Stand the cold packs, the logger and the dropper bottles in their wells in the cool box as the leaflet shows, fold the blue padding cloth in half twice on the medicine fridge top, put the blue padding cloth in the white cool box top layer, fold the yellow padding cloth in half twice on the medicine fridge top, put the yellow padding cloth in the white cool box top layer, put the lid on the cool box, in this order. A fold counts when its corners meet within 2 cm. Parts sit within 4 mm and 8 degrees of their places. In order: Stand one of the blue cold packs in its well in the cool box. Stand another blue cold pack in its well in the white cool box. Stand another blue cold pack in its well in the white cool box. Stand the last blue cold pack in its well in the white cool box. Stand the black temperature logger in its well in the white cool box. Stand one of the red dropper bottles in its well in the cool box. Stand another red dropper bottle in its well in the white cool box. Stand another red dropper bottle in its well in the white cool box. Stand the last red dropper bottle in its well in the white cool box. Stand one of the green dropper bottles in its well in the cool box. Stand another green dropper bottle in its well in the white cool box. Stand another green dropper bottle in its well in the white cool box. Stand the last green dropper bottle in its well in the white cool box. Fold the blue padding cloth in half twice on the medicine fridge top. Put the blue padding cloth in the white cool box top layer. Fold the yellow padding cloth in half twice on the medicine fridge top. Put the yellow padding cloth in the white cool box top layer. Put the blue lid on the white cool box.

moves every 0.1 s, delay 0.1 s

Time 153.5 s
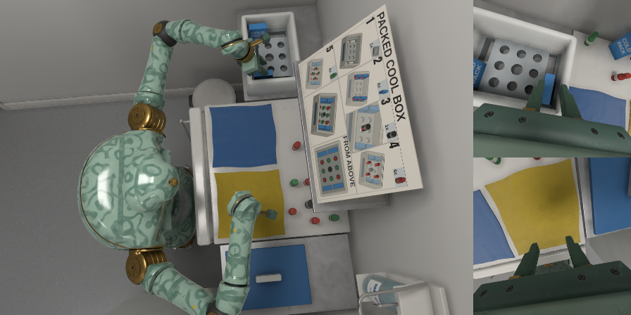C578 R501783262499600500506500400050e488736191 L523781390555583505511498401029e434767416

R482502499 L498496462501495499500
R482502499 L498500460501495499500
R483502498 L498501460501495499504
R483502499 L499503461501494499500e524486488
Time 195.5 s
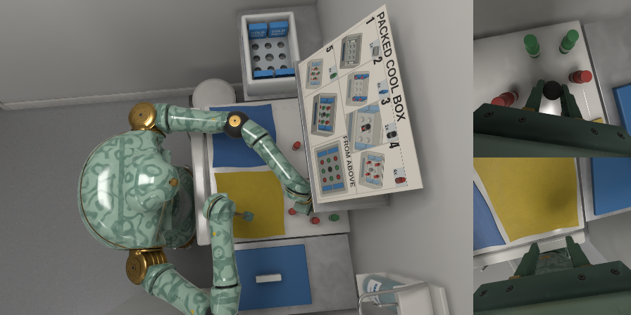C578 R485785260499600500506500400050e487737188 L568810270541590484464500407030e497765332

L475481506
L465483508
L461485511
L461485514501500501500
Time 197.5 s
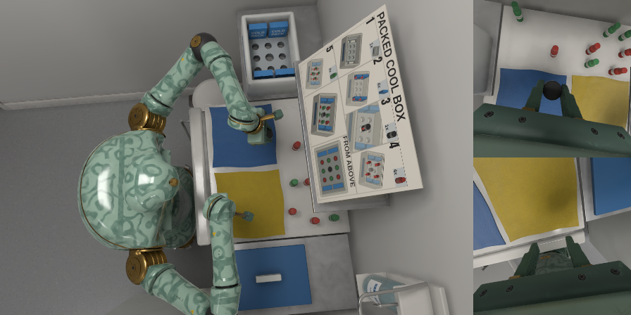C578 R485785260499600500506500400050e487737188 L526777326545589499497500400030e471744390

L493488542500493500500
L495489543501494500500
L498491543
L501493542
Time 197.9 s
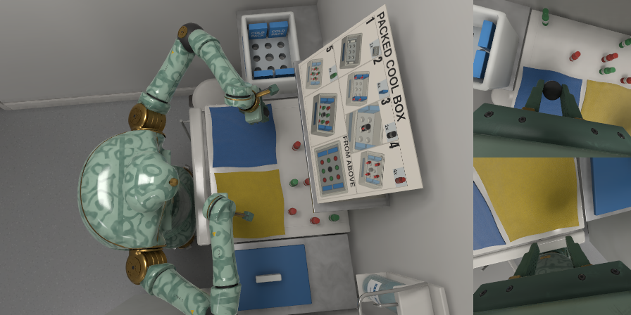C578 R485785260499600500506500400050e487737188 L523772346544590504509500400030e461745399

L503494543500499500500
L504494543
L504493542
L504494542500500500500
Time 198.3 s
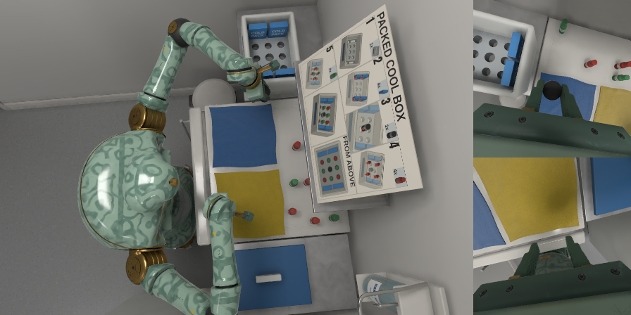C578 R485785260499600500506500400050e487737188 L524770364544590504510500400030e452749406

L504494542
L504495542
L506496542
L508498542
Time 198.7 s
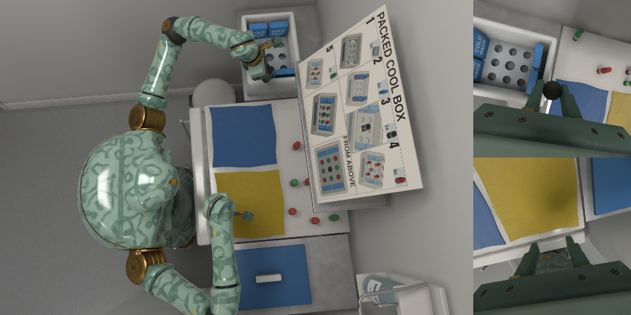C578 R485785260499600500506500400050e487737188 L525768382544590504509500400030e446752409

L509500541
L510502541
L511502540
L512503540e500498499
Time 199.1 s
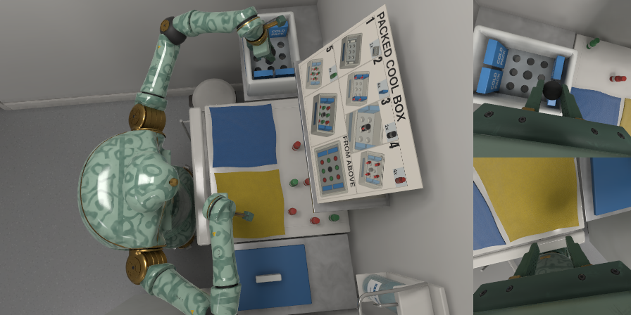C578 R485785260499600500506500400050e487737188 L529768400543590504510500400030e444754411

L511505540
L510507537500500499500
L505516526
L500523513
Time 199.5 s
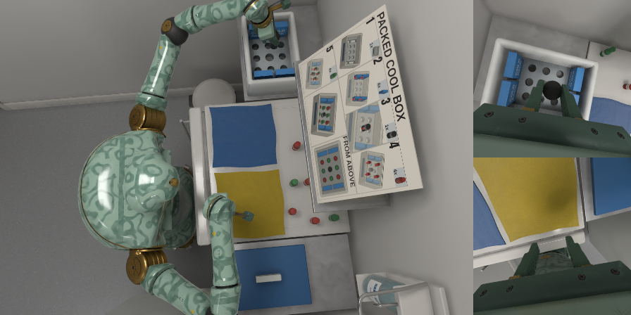C578 R485785260499600500506500400050e487737188 L533772416544590503509499400030e445754410

L498522504
L498516500
L498513499
L498514499
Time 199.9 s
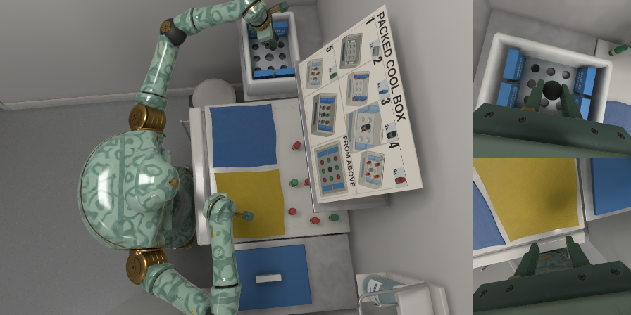C578 R485785260499600500506500400050e487737188 L533780418544590504510500400030e442759412

L498514500
L498514499
L498514499
L498514499
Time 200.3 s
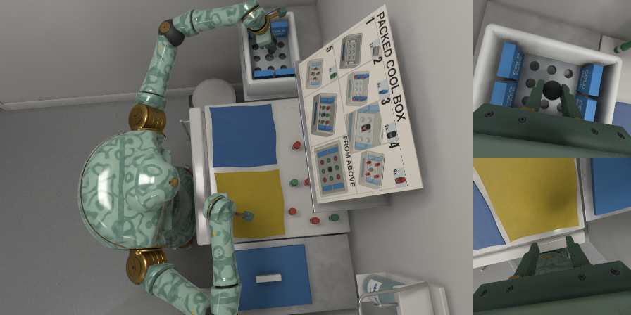C578 R485785260499600500506500400050e487737188 L532787418544590504510500400030e441762414

L498514500
L499514500
L499514500
L498513500
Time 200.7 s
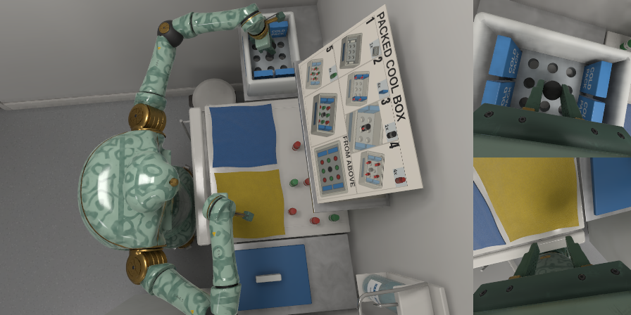C578 R485785260499600500506500400050e487737188 L532793418544590504510500400030e439764415

L498508500
hold
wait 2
L500500500
L500501500
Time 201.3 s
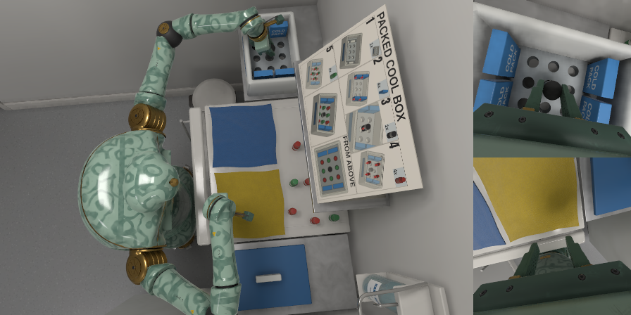C578 R485785260499600500506500400050e487737188 L531796418544590504510500400030e438766415

L500502500
L500502500
L499502500
L499502500
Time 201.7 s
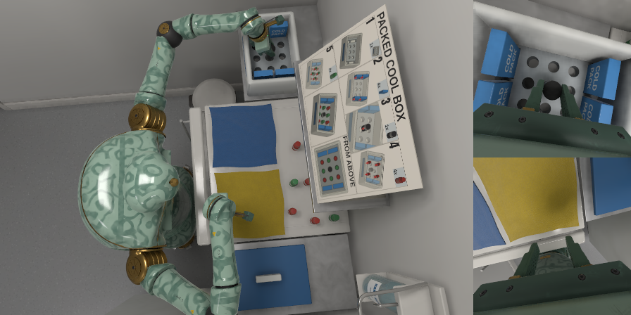C578 R485785260499600500506500400050e487737188 L532797418544590504510500400030e438766415

L499503500
L500503499
L500503499
L499502500
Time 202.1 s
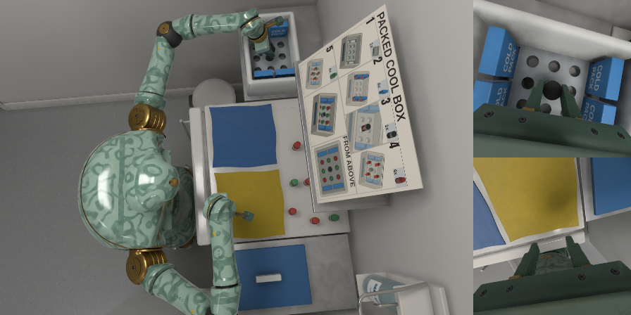C578 R485785260499600500506500400050e487737188 L532798418544590504510500400030e438767415

L499502500
L499503500
L499503500
L499503500
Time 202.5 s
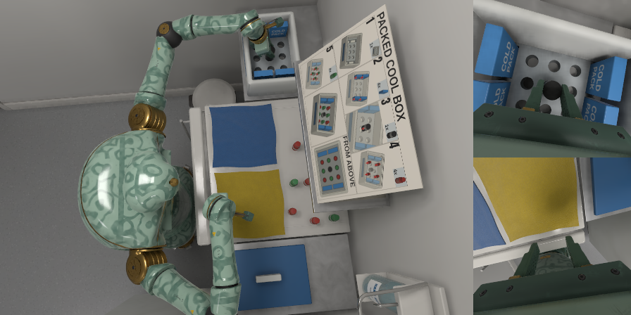C578 R485785260499600500506500400050e487737188 L532800418544590504509500400030e437767415

L500503500
L500503500
L499502500
L499502500
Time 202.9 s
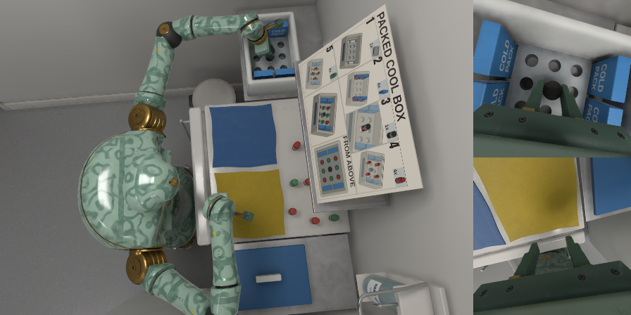C578 R485785260499600500506500400050e487737188 L532801418544590504510500400030e437768415

L499503500
L500503500
L500503500
L499502500
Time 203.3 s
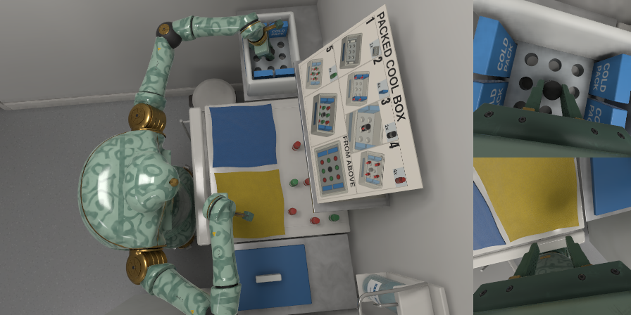C578 R485785260499600500506500400050e487737188 L532803418544590504510500400030e437768415

L499502500
L499503500
L500503499
L499503499
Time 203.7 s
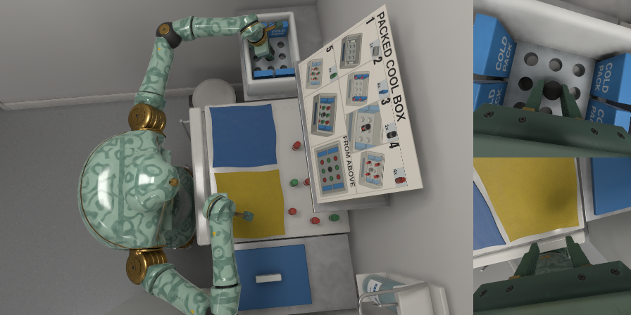C578 R485785260499600500506500400050e487737188 L532804418544590504510500400030e437768416

L499503499
L499503500
L500502500
L500499500
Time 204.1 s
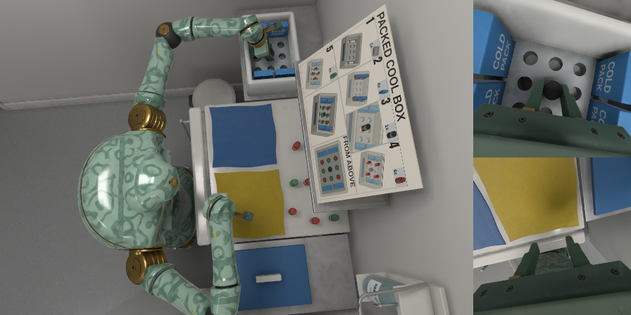C578 R485785260499600500506500400050e487737188 L531805418544590504510500400030e436769416

hold
hold
hold
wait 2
L499499500500500500510
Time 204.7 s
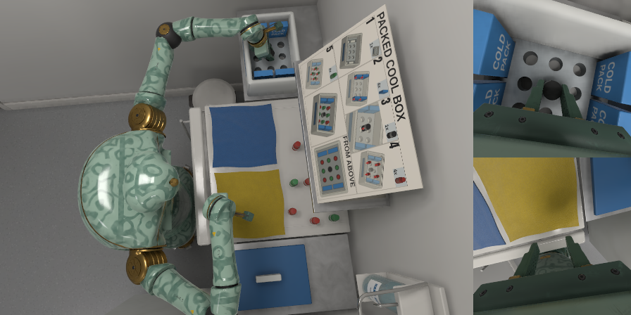C578 R485785260499600500506500400050e487737188 L532805418544590504510500400030e437769416

hold
hold
L500500500
hold
hold
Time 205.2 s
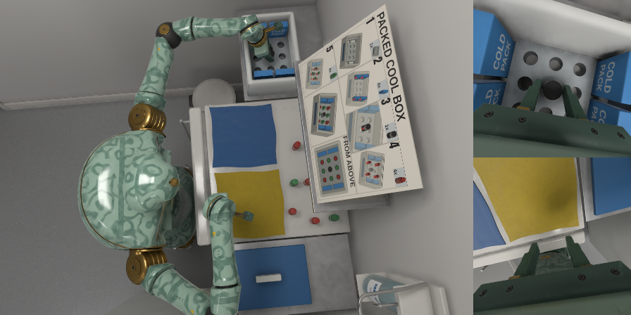C578 R485785260499600500506500400050e487737188 L532805418544590504510500400040e437769416

hold
L499489499
L499477499
L499466499
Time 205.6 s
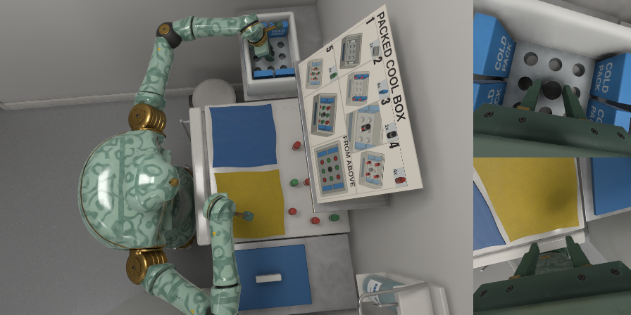C578 R485785260499600500506500400050e487737188 L532804418544590504510500400040e437768415

L499459500
L499456498
L497458494
L492469481500500502500
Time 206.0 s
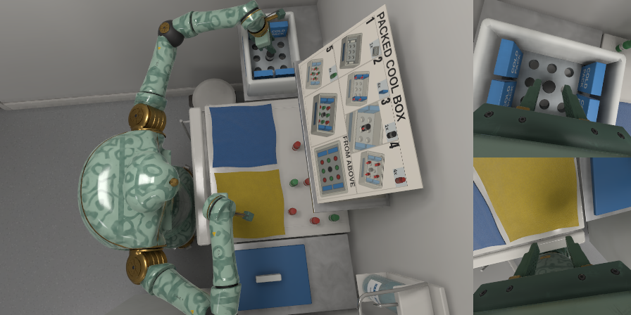C578 R485785260499600500506500400050e487737188 L531786418544590504510500400040e440764414

L487482468500500504500
L485492461501500505500
L484497459500500505500
L483499458500500505500
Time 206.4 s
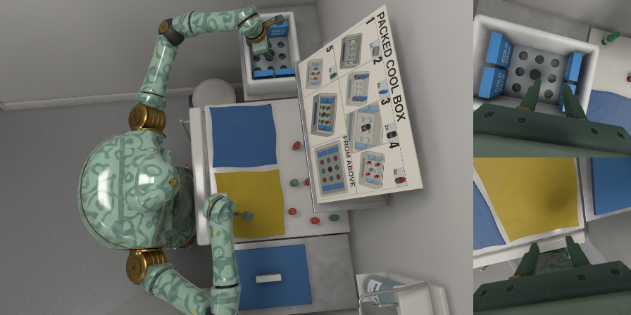C578 R485785260499600500506500400050e487737188 L527779406540591504510500400040e441760413

L483500457499500505500e503492497
L486502456499500505500
L489505456499501505503
L492508456500501504500
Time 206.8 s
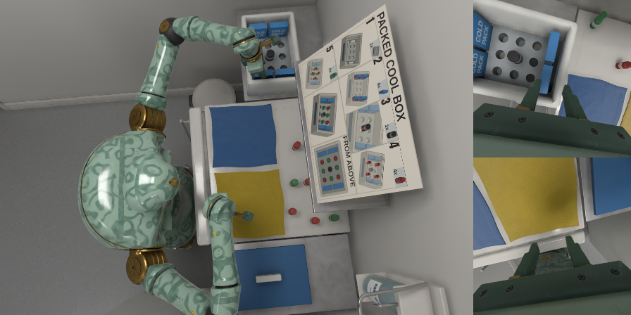C578 R485785260499600500506500400050e487737188 L521779386534594504510500400041e442757412

L495511457500500503500
L498512457499500502500
L499512457499500502500
L499512457499500502500
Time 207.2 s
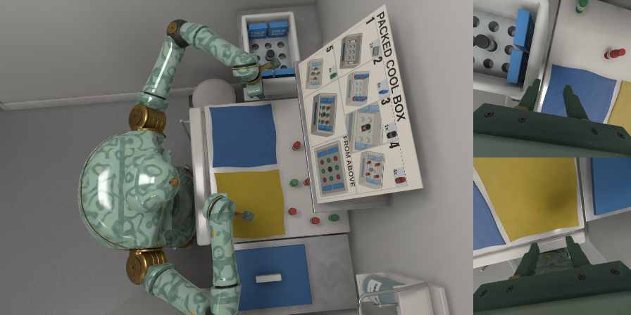C578 R485785260499600500506500400050e487737188 L520784368530595503509501400043e449755409

L499512457500500503500
L501513458
L503515458499501502500e526496481
L507518461
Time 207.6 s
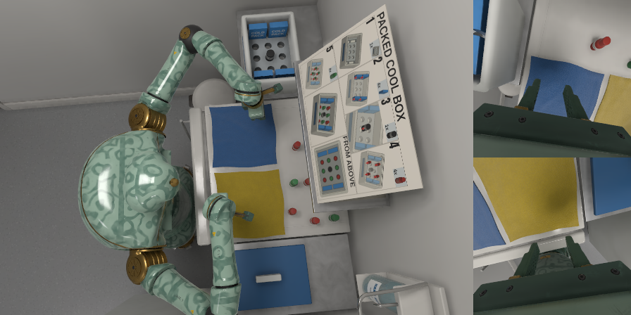C578 R485785260499600500506500400050e487737188 L521789350527596504510501400043e460753403

L511520463
L515523466
L518524468
L523522471
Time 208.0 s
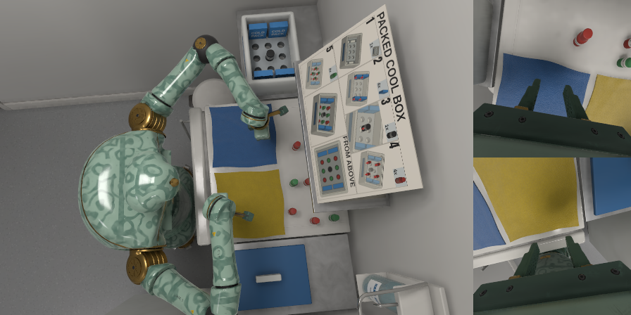C578 R485785260499600500506500400050e487737188 L526798335526597503509500400043e472754394

L528519475
L530515483
L530510491
L524505496500500499500
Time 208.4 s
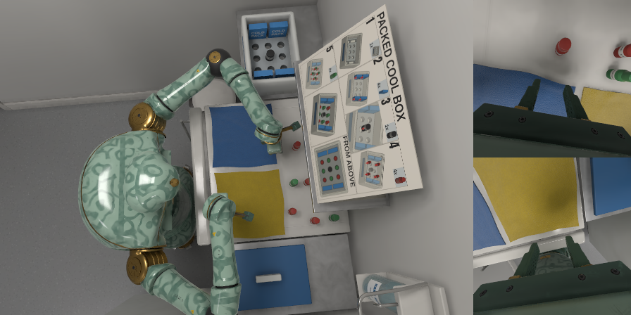C578 R485785260499600500506500400050e487737188 L536805326525597502509500400043e482757384

L517503498
hold
L503499501
hold
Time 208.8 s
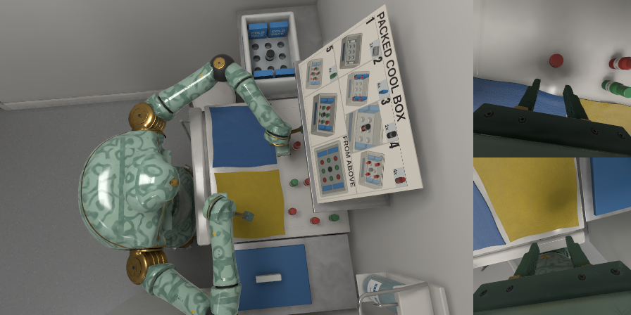C578 R485785260499600500506500400050e487737188 L544807325526597503509500400043e485759379

hold
L502500500
L506501501
L509502501
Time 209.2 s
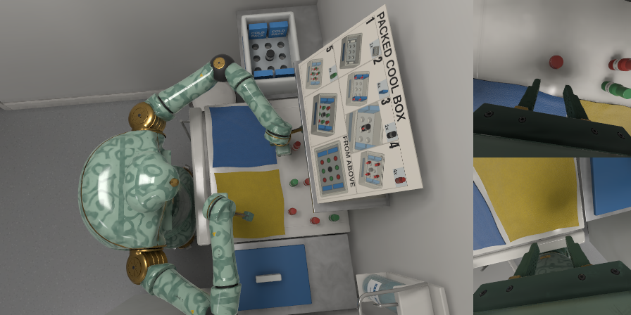C578 R485785260499600500506500400050e487737188 L544807325526597503509500400043e485759379

L511502501
L512502501
L512502501
L512502501
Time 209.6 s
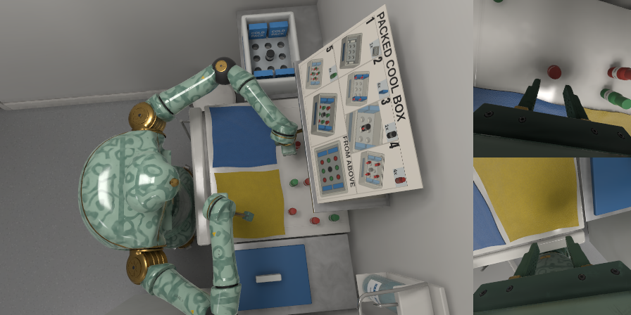C578 R485785260499600500506500400050e487737188 L550808326526597503509500400043e487759377

L512502501
L511501502
L509501501
L506501500
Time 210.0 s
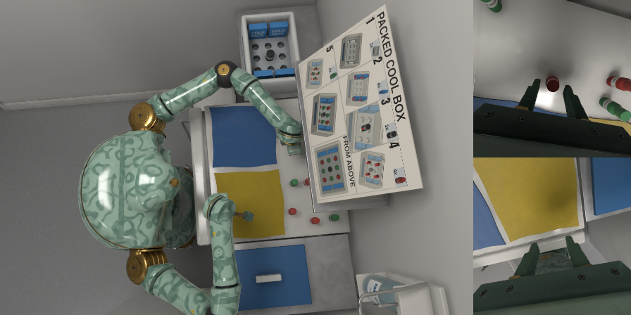C578 R485785260499600500506500400050e487737188 L555809326526597503509500400043e488760374

L504500500
hold
hold
L499500500
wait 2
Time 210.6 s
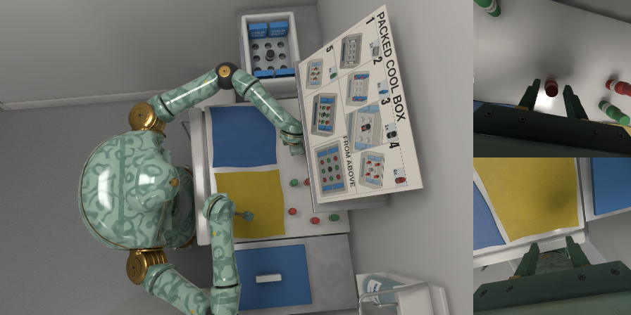C578 R485785260499600500506500400050e487737188 L556810326526597503509500400043e489761373

hold
L499499500500499500460
L500499500500499500460
L500499500500500500460
L499501500500500500490
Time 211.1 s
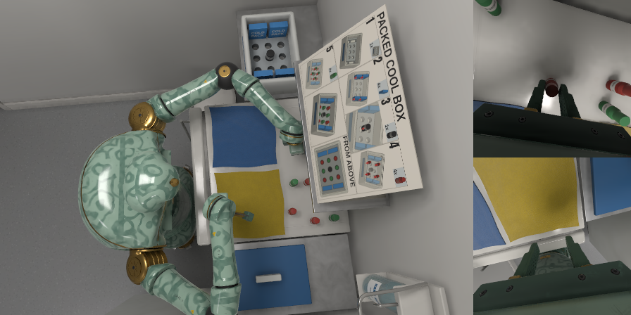C578 R485785260499600500506500400050e487737188 L556809327526596503510500400020e489761373

L499501500500500500490
L499501500500500500490
hold
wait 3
L490497500
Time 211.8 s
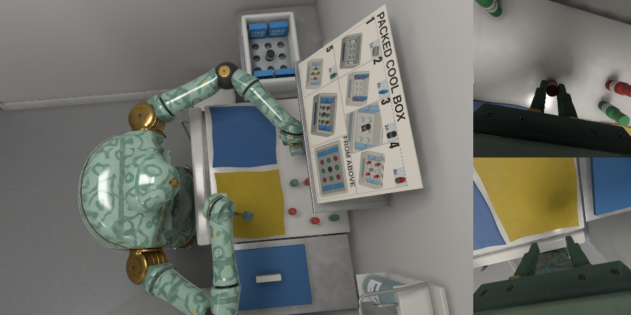C578 R485785260499600500506500400050e487737188 L556810327526596503510500400020e489761373

L479494500
L468492501
L460491503
L458487508
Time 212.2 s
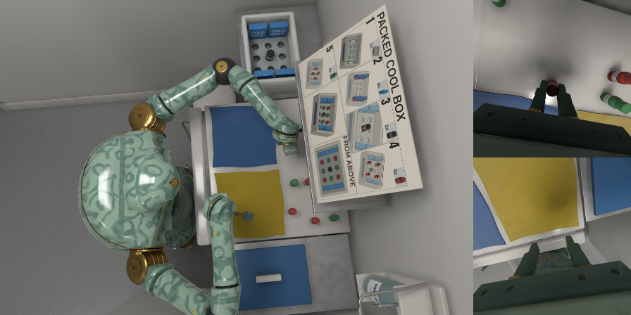C578 R485785260499600500506500400050e487737188 L551808326527596503510500400020e486759378

L462480513
L468473517
L473469520
L476467522
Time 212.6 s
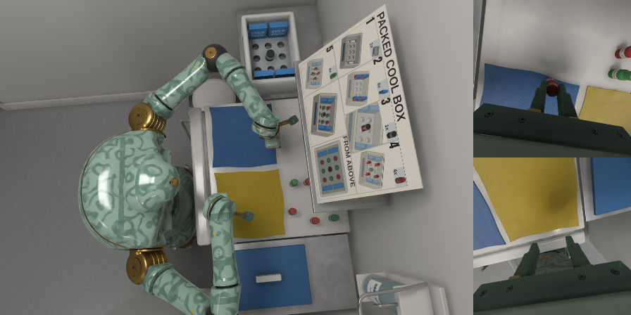C578 R485785260499600500506500400050e487737188 L533800331527596502510500400020e478755388

L478467523
L481467526500501501500
L484469530
L488471533
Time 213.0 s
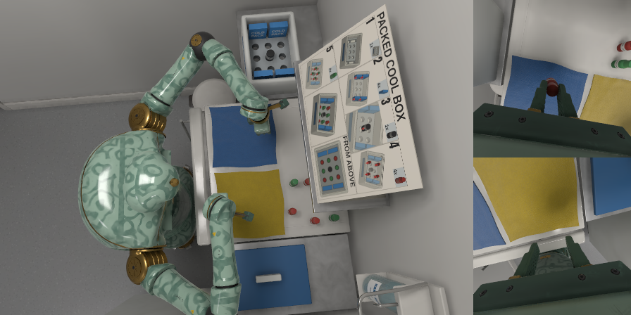C578 R485785260499600500506500400050e487737188 L524787340527596502509500400020e468750396

L491473536
L493474537
L494475538
L496479540
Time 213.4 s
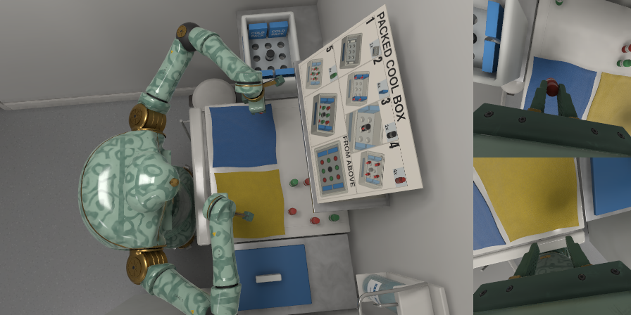C578 R485785260499600500506500400050e487737188 L520776355526597502509500400020e458747402

L498483542
L501489544
L504493545
L505496545
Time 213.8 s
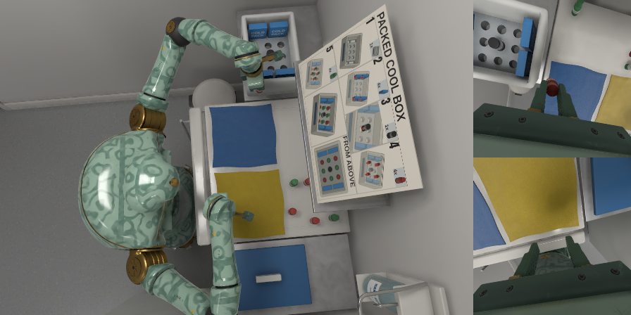C578 R485785260499600500506500400050e487737188 L519769372526597502509500400020e450747406

L506497545
L506497545500500499500
L506498545
L505500545
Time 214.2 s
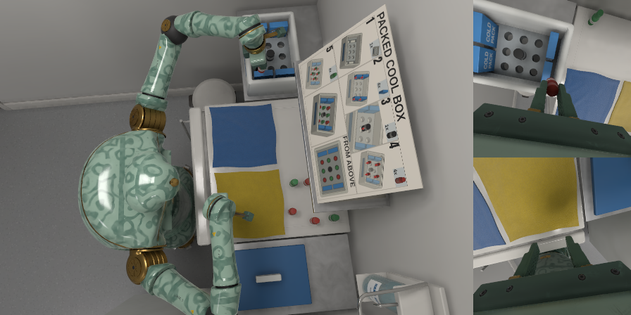C578 R485785260499600500506500400050e487737188 L521768391526597502509500400020e446749408

L505501545
L505501545
L505502545
L504505545
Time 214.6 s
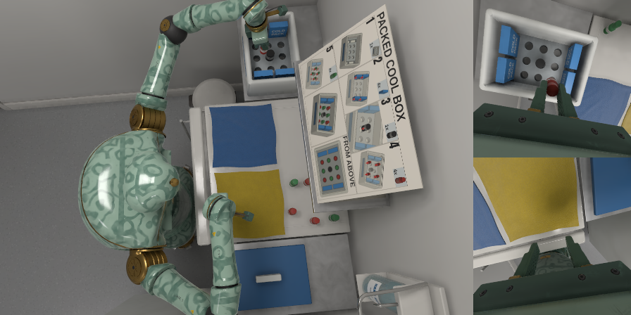C578 R485785260499600500506500400050e487737188 L523769410526597502509499400020e445750409

L502508542
L497516531
L493523518
L492521509
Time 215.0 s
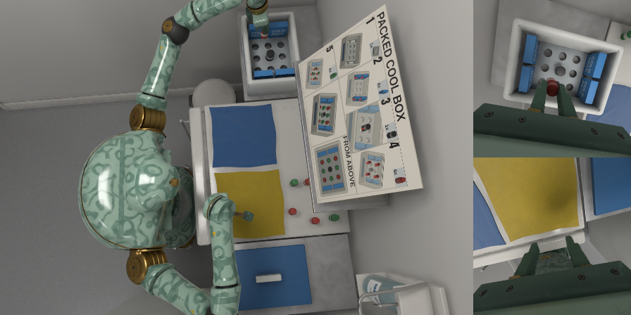C578 R485785260499600500506500400050e487737188 L523773426526597502509500400020e446751409

L493515504
L495513502
L496514501
L497514501
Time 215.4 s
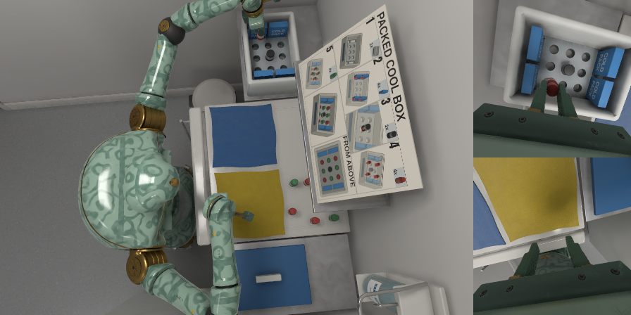C578 R485785260499600500506500400050e487737188 L520781429526596503509500400020e441757412

L497514501
L497514501
L497514501
L497515501
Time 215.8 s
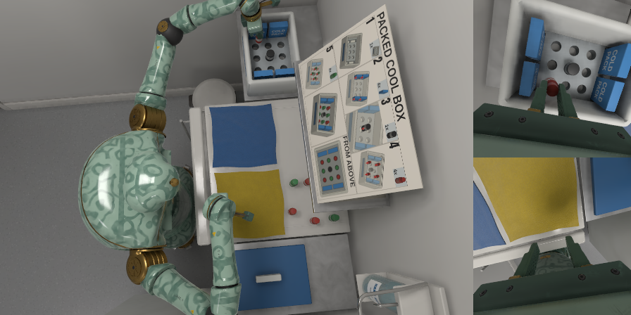C578 R485785260499600500506500400050e487737188 L519788429526597503509500400020e439760414

L497515501
L497514501
L497513501
L497508501
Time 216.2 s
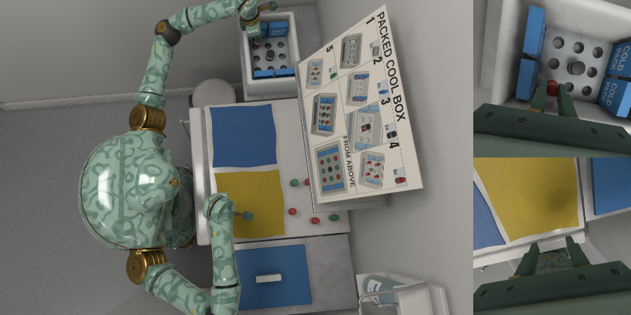C578 R485785260499600500506500400050e487737188 L518794430526597503509500400020e437764415

hold
hold
hold
L499500499
L498501499
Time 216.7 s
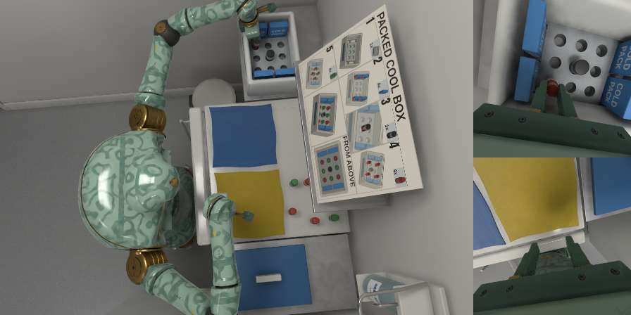C578 R485785260499600500506500400050e487737188 L517796430526596503509500400020e436765415

L497501499
L498501499
L499502500
L499502500
